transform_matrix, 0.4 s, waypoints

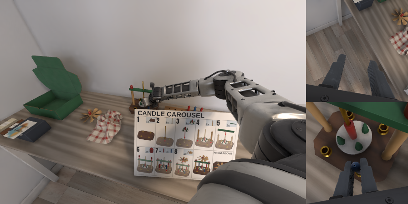R 598 -367 98, 62 -11 -78, -16 -99 0, 13. L 380 279 432, 56 0 -83, 0 -100 0, 40. Base. Head -36 37. Camera 110 -51 561, 65 -47 -61, -59 -81 0
right matrix: 0.766 -0.164 0.622 0.598 -0.125 -0.987 -0.106 -0.367 0.630 0.003 -0.776 0.098; gripper: 0.013
left matrix: 0.828 0.001 0.561 0.380 0.000 -1.000 0.002 0.279 0.561 -0.002 -0.828 0.432; gripper: 0.040
base: 0.000 0.000 0.000
head: -0.626 0.650

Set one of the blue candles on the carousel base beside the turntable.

right matrix: 0.764 -0.165 0.623 0.599 -0.126 -0.986 -0.106 -0.367 0.632 0.002 -0.775 0.088; gripper: 0.000
head: -0.625 0.650
